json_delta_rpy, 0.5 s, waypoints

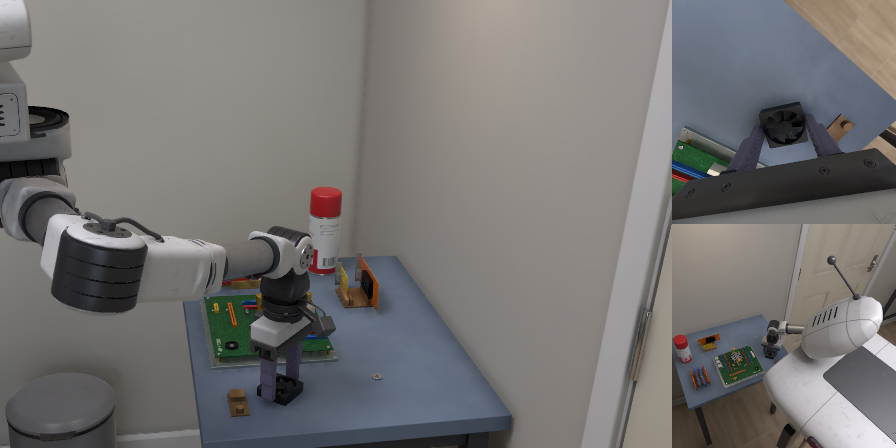R 571 -188 19, -1 0 -100, -84 -55 1, 58. Base. Camera 99 -1207 725, 44 82 -36, 89 -46 6

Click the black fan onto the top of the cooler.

{"arm": {"grip": 0.43}, "base": {"forward": -0.1, "left": 0.0, "turn_left": 0.0}}
